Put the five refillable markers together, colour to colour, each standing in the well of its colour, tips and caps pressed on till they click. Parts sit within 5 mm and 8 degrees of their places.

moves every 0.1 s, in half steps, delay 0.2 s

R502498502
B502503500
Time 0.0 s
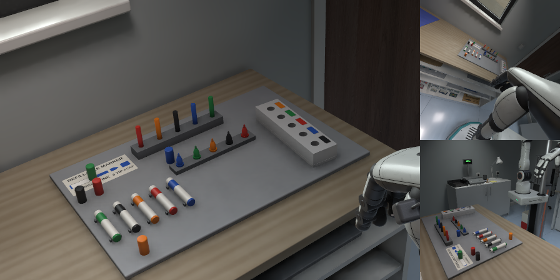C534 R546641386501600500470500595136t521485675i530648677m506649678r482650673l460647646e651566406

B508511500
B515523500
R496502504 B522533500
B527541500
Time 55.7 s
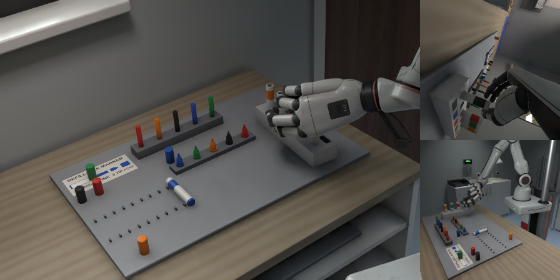C534 R522685538451542576416499446024t521544677i534590678m509589678r486557594l470556584e588571448

R440500471470500480500
R442500473472498482500
R448500477474498484500
R452500479476498486500
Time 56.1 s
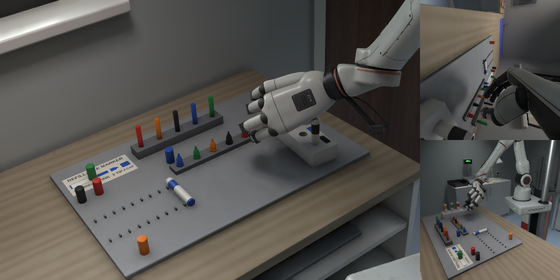C534 R508687532459565564416500446024t521544677i534590678m509589678r486557594l470556584e584569442

R454500479476498486500
R456500479476500488500
R456502481478500488500
R456502481478498486500
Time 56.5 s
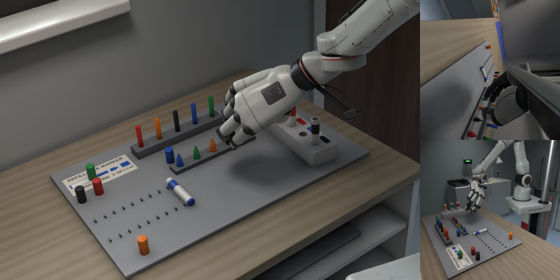C534 R498688527467580550416499446024t521544677i534589678m509589678r486557594l470556584e580570443

R456502481478498488500
R454502481478500488500
R454502481478500486500
R452500479476500486500
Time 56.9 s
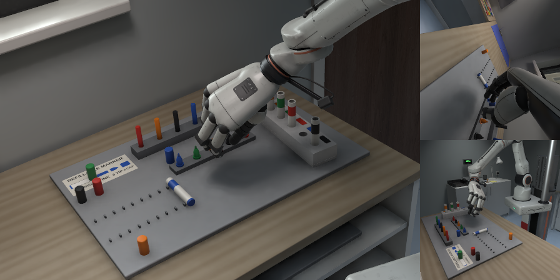C534 R487690521477591534416499445024t521544677i534589678m509589678r486557594l470556584e574572448

R452502479476500486500
R450504479476500486500
R446506479474500484500
R444510477472500484500
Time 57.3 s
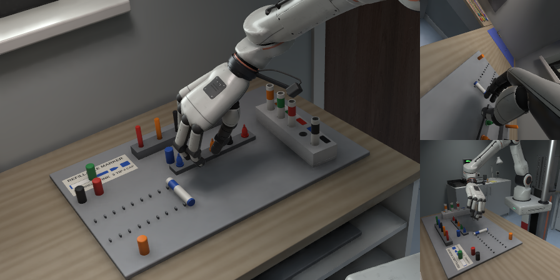C534 R478691517487597519416499445024t521544677i534589678m509589678r486557594l470556584e565577455

R446514477474500486500
R452522479480500488500
R462526483486500492500
R480518488492502498500
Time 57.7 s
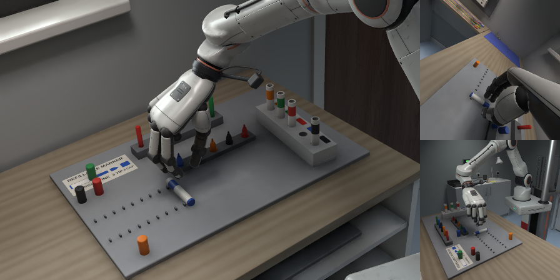C534 R467695511499600500416499445024t521544677i534589678m509589678r486557594l470556584e554587463

hold
R502496500
hold
R502500500
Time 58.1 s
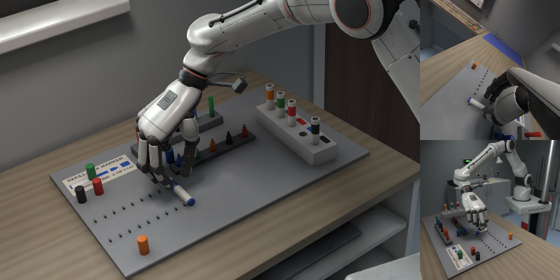C534 R464698510500600496416498446024t521544677i534589678m509589678r486557594l470556584e551589465

R504510500
R506522502
R504532502
R502530500
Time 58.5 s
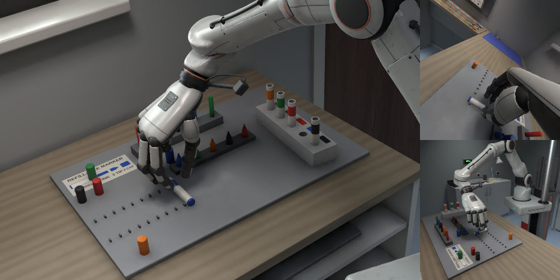C534 R464701510500600496416498446024t521544677i534589678m509589678r486557594l470556584e550590466

R502522498
R502510498t500504500i500497500m500497500
R502504500t500506500i500495500m500495500
R502502500t500506500i500495500m500495500
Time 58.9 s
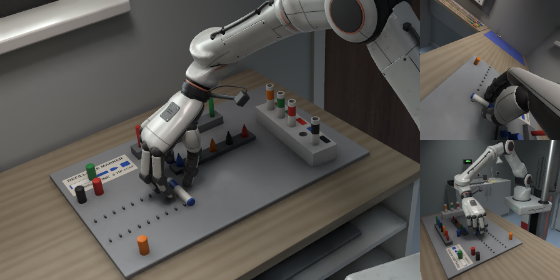C534 R464706510500600496416498446023t521545677i534589678m509589678r486557594l470556584e549592467

Rt500506499i500495500m500495500
R502500498500498500500t500507499i500498500m501500500
Rt500504500i500500499
R504500498t500504499i499497499m500497499r500501499l500500499
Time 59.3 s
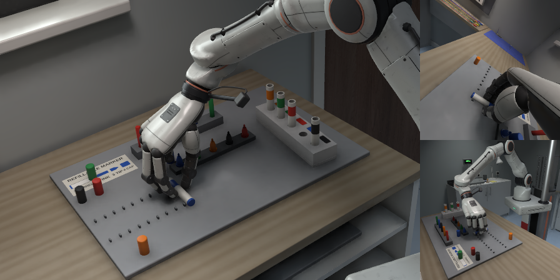C534 R464706511500600496416498445014t522550677i534584679m509585678r486557594l470556584e549592467

Rt500504498r500500496l500500497
R502494500r500500496l500500496
R502484502r500500496l501501496
R502462502502500502500t500505499r500501496l501501497
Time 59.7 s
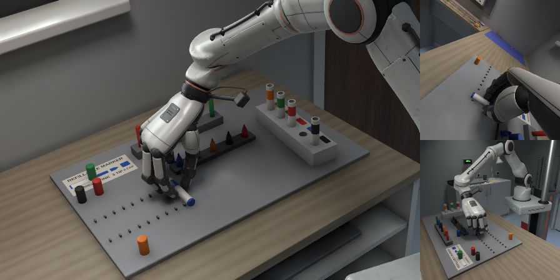C534 R464706511500600496416498445013t522550677i534584678m509584678r486557591l470556581e549592467

R508446500506500504500
R526440504514500510500r499501497l500501498
R544444511522500516500
R558454517526500518500
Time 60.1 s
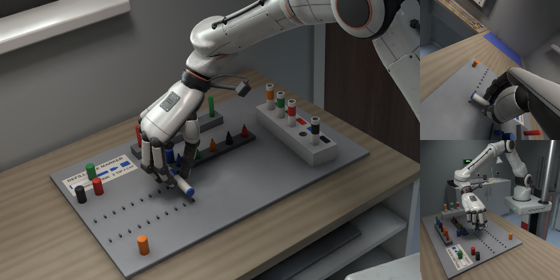C534 R466696512496600502416498445013t521550677i534584678m509584678r486558587l470557578e554586463

R560470519526500516500
R560482519526500516500
R560488519524500516500
R560492519524500514500
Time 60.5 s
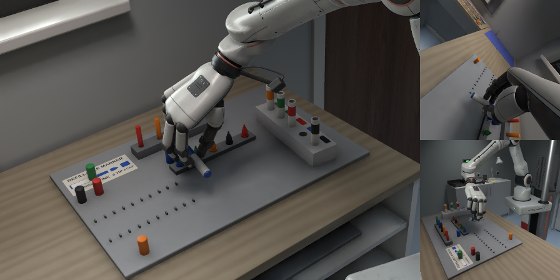C534 R477689517483596522416498445013t521550677i534584678m509584678r486558586l470558577e567576453

R556492519522500512500
R552494517522500512500
R552494517522500512500
R550494517520500512500
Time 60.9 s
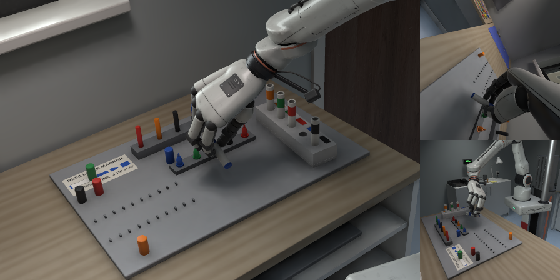C534 R490687523472587540416498445013t521550677i534584678m509584678r486558586l470558577e575571446

R550494517520500514500
R552496517522500514500
R552496517522500512500
R552496519522500512500
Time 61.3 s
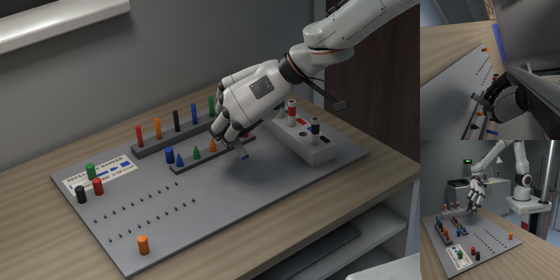C534 R500685527463576553416498445013t521550677i534584678m509584678r486558586l470558577e581569442

R554496521522500514500
R558496523524502516500
R560496525526502516500
R566496527528500516500
